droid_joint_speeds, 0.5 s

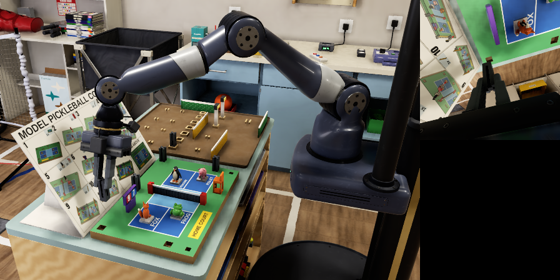R joints -32 64 41 19 65 118, 596 415 136, 1 35 -94, -100 3 1, 17. Torso joints 441. Base. Camera 120 1118 656, 25 -86 -44, -96 -29 1

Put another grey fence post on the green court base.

[-0.06, 0.22, -0.13, 0.01, -0.12, 0.04, 1.00, 0.000, 0.000, 0.000, 0.000]
